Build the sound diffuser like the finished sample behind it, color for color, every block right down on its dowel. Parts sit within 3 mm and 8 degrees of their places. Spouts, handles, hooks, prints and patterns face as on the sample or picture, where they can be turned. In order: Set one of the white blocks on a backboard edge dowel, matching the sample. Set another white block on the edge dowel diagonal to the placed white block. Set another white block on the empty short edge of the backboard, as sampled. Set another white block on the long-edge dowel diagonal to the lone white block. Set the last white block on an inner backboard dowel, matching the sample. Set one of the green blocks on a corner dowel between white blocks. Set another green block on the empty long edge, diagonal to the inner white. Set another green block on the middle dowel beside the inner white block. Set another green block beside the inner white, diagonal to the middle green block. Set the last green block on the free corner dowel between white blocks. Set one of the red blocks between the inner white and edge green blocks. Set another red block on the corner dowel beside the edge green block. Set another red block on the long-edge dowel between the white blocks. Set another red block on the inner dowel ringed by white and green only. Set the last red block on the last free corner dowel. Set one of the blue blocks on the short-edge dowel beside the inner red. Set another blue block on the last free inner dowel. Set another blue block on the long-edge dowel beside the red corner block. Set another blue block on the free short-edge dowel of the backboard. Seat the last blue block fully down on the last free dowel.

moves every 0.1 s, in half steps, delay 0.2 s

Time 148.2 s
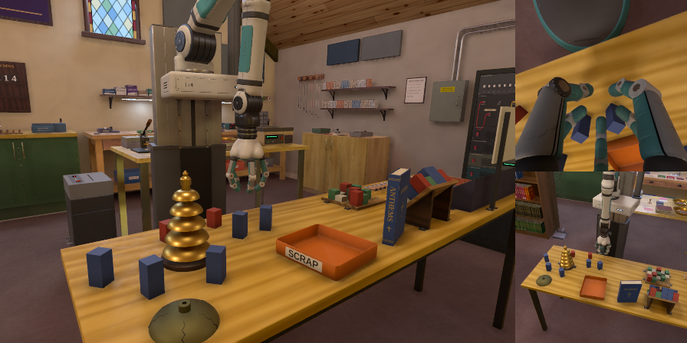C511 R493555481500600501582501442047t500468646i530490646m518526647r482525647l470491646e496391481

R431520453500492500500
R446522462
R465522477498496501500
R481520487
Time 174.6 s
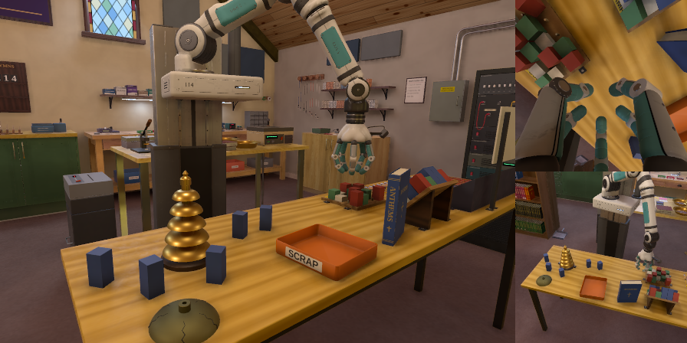C511 R579543500501600500422500438047t500468646i530490646m518526646r482526647l470490647e522398516

R421476427499496503500
R423478426
R423478426500498500500
R421478427500498500500
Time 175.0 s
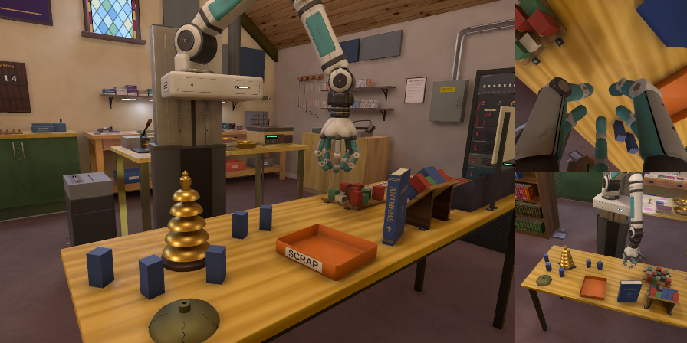C511 R562538484500600500423500436047t500468646i530490646m518526646r482526647l470490647e514390506

R421478427498498501500
R423478426498498501500
R423478426
R421478427500498500500
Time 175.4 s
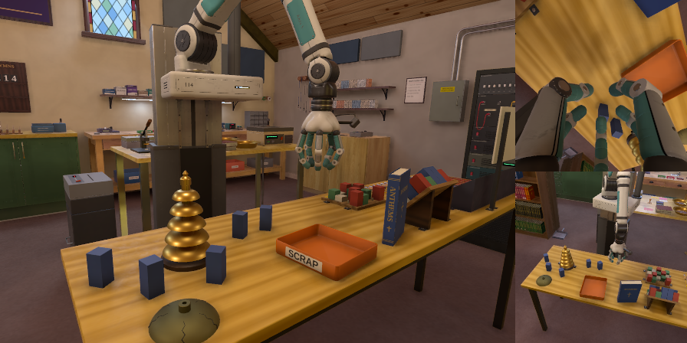C511 R545534467500600500424500435047t500468646i530490646m518526646r482526647l470490647e503384497

R421478427500496500500
R421478427
R423480426498498501500
R423480426
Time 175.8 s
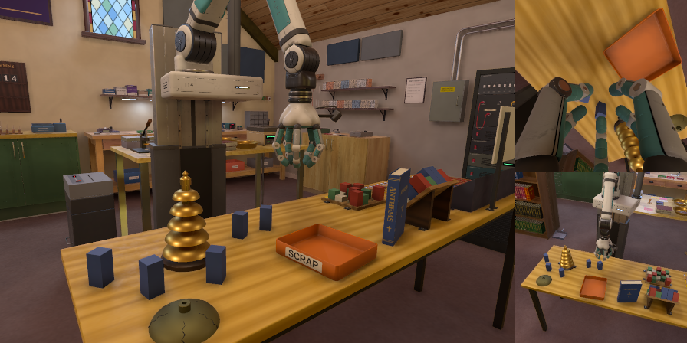C511 R528529451501600501426501433047t500468646i530490646m518526646r482526647l470490647e492380490

R421480427499498503500
R421480427499496503500
R423480426
R423482426500498500500
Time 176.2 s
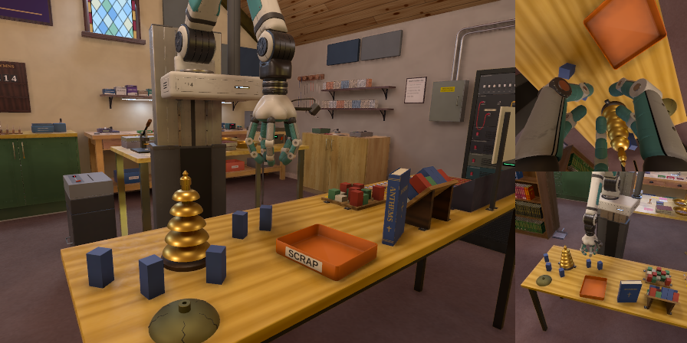C511 R511525434500600500427500432047t500468646i530490646m518526646r482526647l470490647e481378483

R422482424500498500500
R420482425
R421484427498498501500
R421488427498496501500
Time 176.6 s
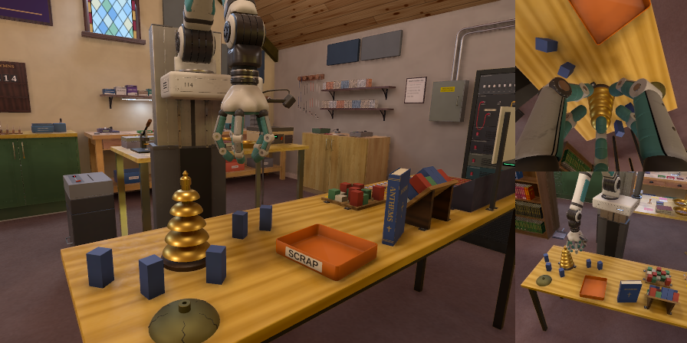C511 R494521418500600501428501430047t500468646i530490646m518526646r482526647l470490647e471378477

R421494427
R423504426500498500500
R423518428500498500500
R428536433498498501500
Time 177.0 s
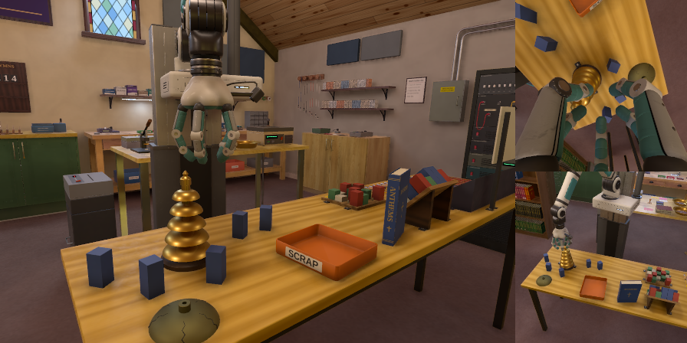C511 R476520401500600500430500429047t500468646i530490646m518526646r482526647l470490647e462382471

R435554438498498501500
R445572449498498501500
R457586461498498501500
R469592473498498501500
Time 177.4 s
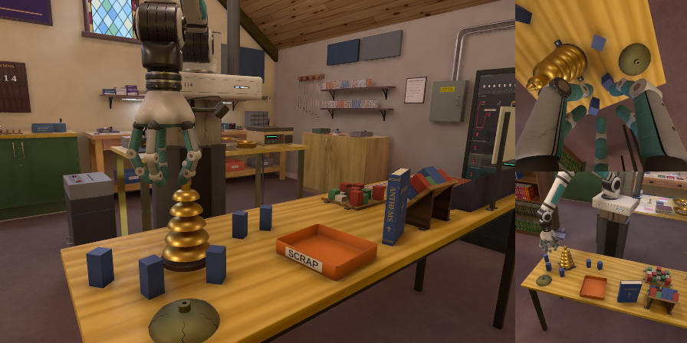C511 R461529386500600501431501428047t500468646i530490646m518526646r482526647l470490647e455393460

R481592483498498501500
R489582492
R494566496497498499500
R497546499
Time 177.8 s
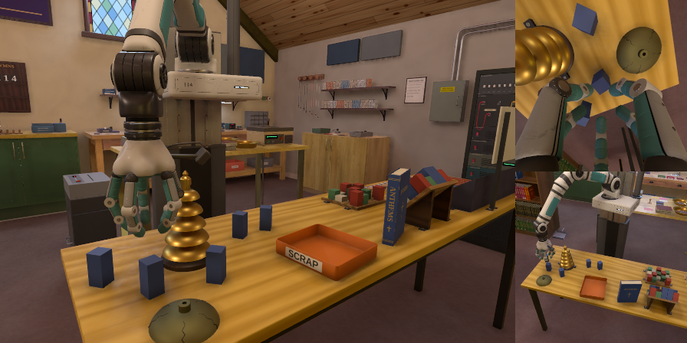C511 R455550381500600501432500427047t500468646i530490646m518526646r482526647l470490647e451411451

R499530503
R501512502
R501502502
hold
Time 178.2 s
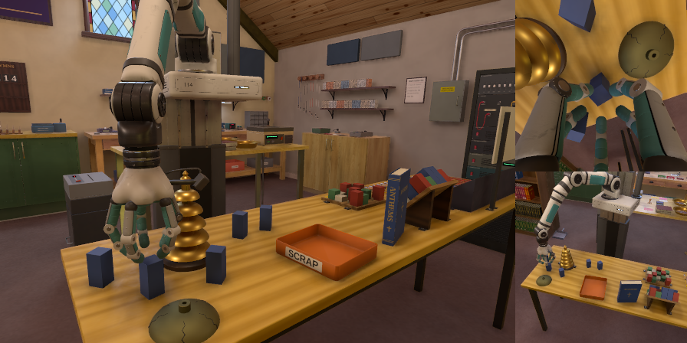C511 R454559380500600500432500426047t500468646i530490646m518526646r482526647l470490647e451420449

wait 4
R501498502
hold
hold
R499500503
R499510503
R499522503
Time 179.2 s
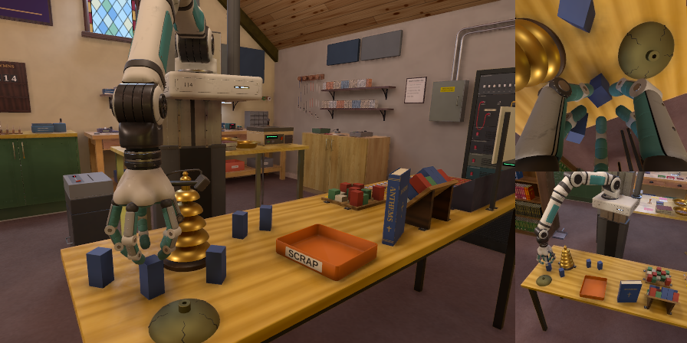C511 R455559380500600500432500426047t500468646i530490646m518526646r482526647l470490647e451421448

R499524503
R499518503t500502500i499500500m499499500r501498500l502500500
R501510502t500505500i496501500m497496500r503496500l505501500
R501506502
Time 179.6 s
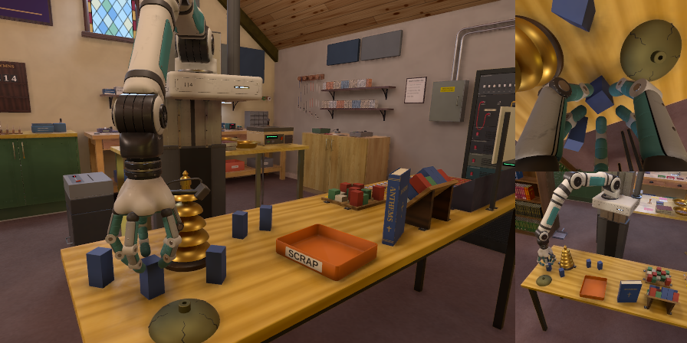C511 R455564380500600500432500426047t500468646i530490646m518526646r482526647l470490647e451424448

Rt500505500i496501500m497496500r503496500l505502500
Rt500505500i495501500m497496500r503496500l505502500
R498498501t500505500i495501500m497496500r503496500l505502500
Rt500499500i495502500m497496500r501498500l505502500
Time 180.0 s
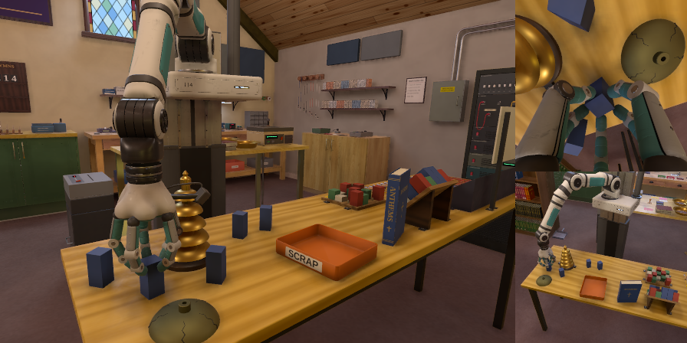C511 R455565380500600500432500426037t500474647i526491646m516522646r485521647l475492647e451426447

Rt500499500i495502500m501500500r500500499l501500500
Rt500503499i499501499m499498499r501498499l502501499
R499496503t500514494i486504492m491487492r509486492l516505491
R501476502t500522488i474508483m483477483r517476483l528509482
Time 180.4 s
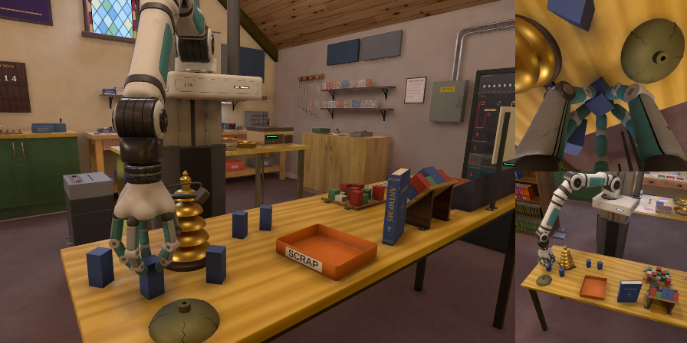C511 R455565380500600500432500426035t500474647i523493647m514520647r486521647l477493648e451426447

R501454502
R503432505t500521489m489479487r512478486
R506416508503502501500m493479488r508478488l526507484
R512402512t500523487i472508482m492476485r509475485l530508481
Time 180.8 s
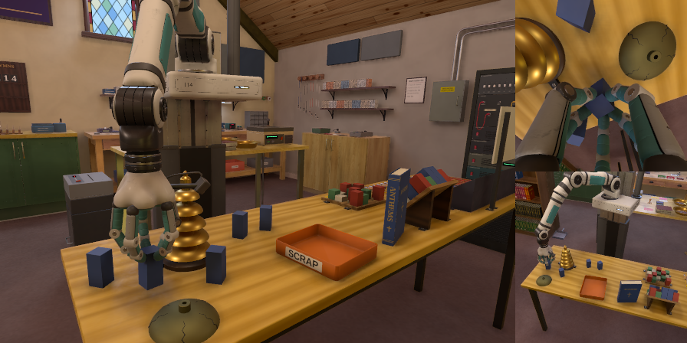C511 R455559380500600499432500426026t500476646i521494645m508518644r492518645l479494646e451421448

R520396519500502500500t500526484i469508478m490473482r510472481l533509477
R532398529t500528482i466509475m488471479r512470478l535510474
R543406539500504500500m489471479r511470478
R557422550t500528483r510470479
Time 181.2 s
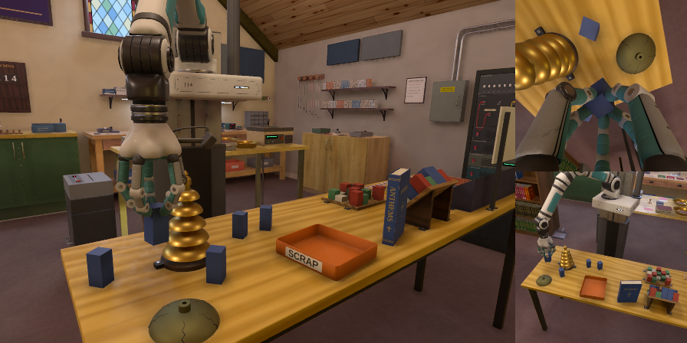C511 R458538383500600500431500427026t500476646i521493645m508518644r492518645l479494646e453405454

R566440559502502499500m490471480
R574460567502502499500
R578474569502504499500i466510475m491471480r509469479l535510473
R581490572
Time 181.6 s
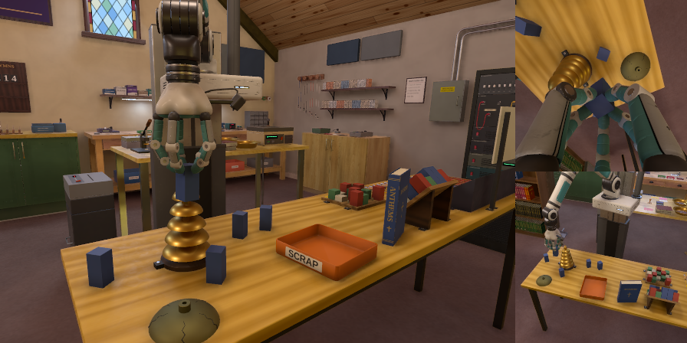C511 R472522395500600500430500429026t500476646i521493645m508517644r492518645l479494646e458388464

R581500572500502500500m492470481r508469480
R580506575500502500500
R578508576502502499500t500526484i469509478m495472484r504471483l533509476
R578510576502504499500t500522487i473508482m499476488r500475487l529508481
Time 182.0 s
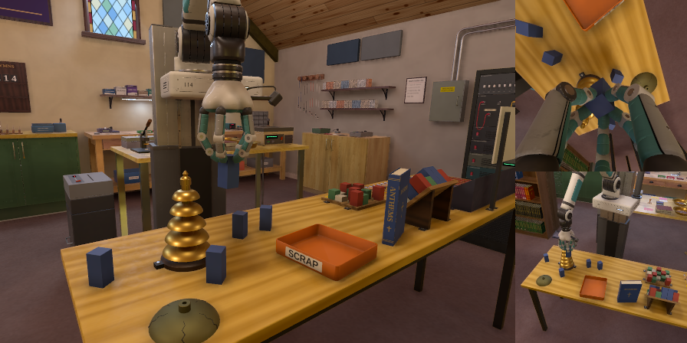C511 R490521410500600499428499430026t500476646i521493645m508517644r492518645l479494646e467381473

R576508575t500521488i474507484m501478490r499476489l527507482
R574508576500502500500t500524486i471508481m499475487r501474486l530509479
R573510578500502500500t500529482i468509478m497473485r503471484l533510476
R574510580501502497500t500528483i470509479m498474486r502472485l532510477
